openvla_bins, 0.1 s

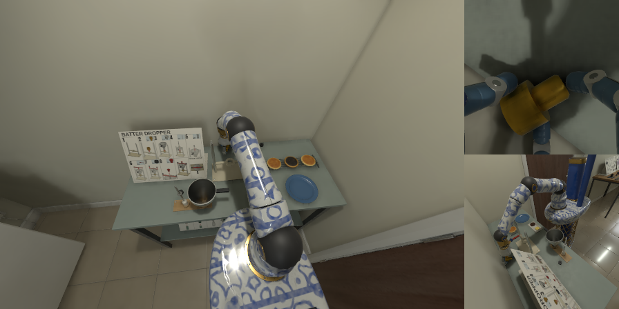R -39 -46 1035, 2 47 88, -94 30 -13, 52, tips 0 -33 147, 30 17 147, -30 17 146. Base. Camera 805, 0 -63 -78

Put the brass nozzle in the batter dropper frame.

128 128 128 128 128 128 23 128 135 125 119 123 124 136 123 124 128 128 128
